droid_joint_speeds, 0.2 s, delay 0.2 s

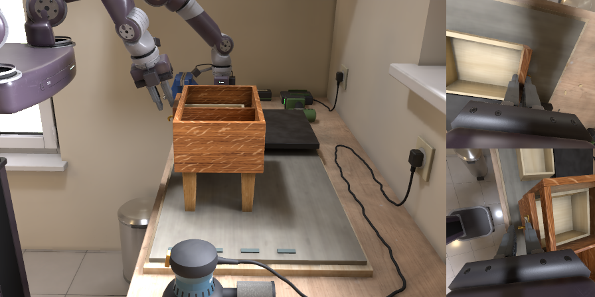R joints -28 1 60 91 44 9 72, 404 19 236, 28 26 -92, 96 1 29, 22. L joints 20 65 22 48 0 44 -20, 550 367 106, 0 0 -100, 1 100 0, 13. Torso joints 917. Base. Camera 558 -1119 589, 0 92 -39, 100 1 1

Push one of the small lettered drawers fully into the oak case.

[0.03, 0.05, -0.03, -0.03, -0.03, 0.02, 0.01, 0.77, 0.00, 0.00, 0.00, 0.00, 0.00, 0.00, 0.00, 1.00, 0.000, 0.000, 0.000, 0.00]
